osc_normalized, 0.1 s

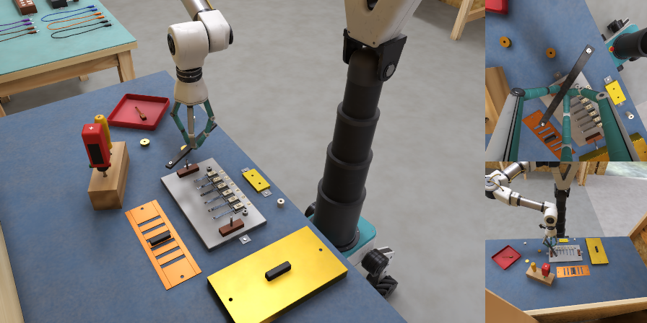R 461 -169 101, 1 0 -100, -37 93 -1, 8, tips 0 -20 199, 4 4 199, -5 4 198. Base. Camera 884 592 808, -45 -59 -67, -79 61 0

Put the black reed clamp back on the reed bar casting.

[-0.020, 0.157, -0.021, -0.005, -0.002, 0.298, 0.91, 0.000, 0.000, 0.000, 0.000, 0.000, 0.000, 0.000, 0.000, 0.000, 0.000, 0.000, 0.000]
